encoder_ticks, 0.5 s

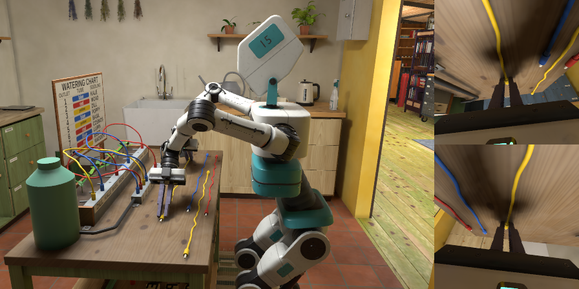R joints 112 25 -131 99 92 -100 -19, 440 -326 17, -8 -70 -71, 99 -11 0, 12. L joints 115 20 -135 99 91 -95 -23, 461 307 17, 3 71 -71, -100 4 0, 12. Torso joints 234. Base. Camera 242 1375 570, 3 -96 -27, -100 -3 1
3325,2336,556,3175,3097,910,1831,12,3355,2276,516,3179,3089,972,1782,12,234,0,0,2048

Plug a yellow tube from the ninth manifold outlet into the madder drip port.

3340,2343,561,3181,3103,899,1824,0,3370,2284,523,3184,3096,963,1773,0,234,0,0,2048
